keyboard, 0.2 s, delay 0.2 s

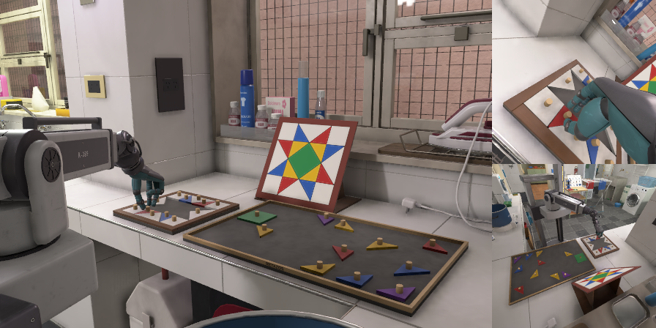R -312 399 1293, 0 100 0, 50 0 87, 21, tips 15 30 122, 24 66 123, 6 65 123, -8 32 78, -18 32 70. Base. Camera 1307, -1 21 98, 100 3 0

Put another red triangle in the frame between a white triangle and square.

> d18 r8 s5
